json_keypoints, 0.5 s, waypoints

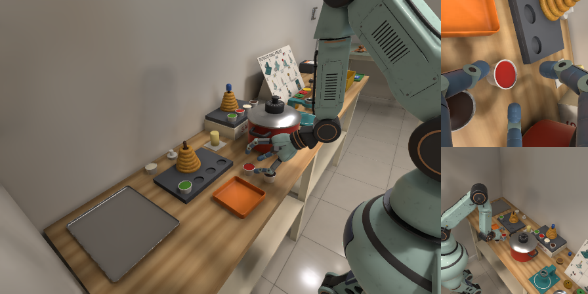R 422 -62 65, 74 28 -61, 59 -70 40, 64, tips 0 -40 147, 34 20 146, -35 20 146. Base. Camera 114 500 545, 53 -64 -55, -79 -61 -5
{"arm": {"points": [333.0, -95.6, 138.8, 396.8, -33.0, 48.3, 446.6, -91.6, 82.0], "thumb": [0.0, -40.3, 146.8], "index": [34.3, 20.1, 146.3], "middle": [-34.6, 19.7, 146.4]}, "base": [0.0, 0.0, 0.000]}

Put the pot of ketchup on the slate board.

{"arm": {"points": [359.5, -84.1, 113.3, 423.3, -21.8, 22.6, 473.3, -80.5, 56.5], "thumb": [0.0, -40.1, 146.7], "index": [34.5, 20.3, 146.3], "middle": [-34.2, 19.8, 146.4]}, "base": [-0.2, 0.0, 0.000]}
